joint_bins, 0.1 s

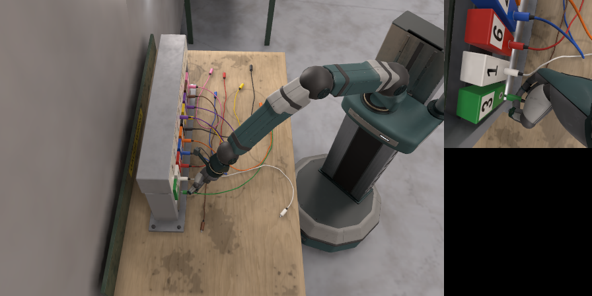R joints 19 63 71 12 145, 779 -242 107, 92 5 -40, -35 -37 -86, 2, tips 17 34 106, 18 57 109, 7 45 63. Torso joints 703. Base. Camera 1082 281 1340, -36 -40 -84, -74 67 0

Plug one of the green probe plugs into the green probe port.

128 129 123 137 128 0 128 128 128 128 128 128 128 128 128 128 128 128 128
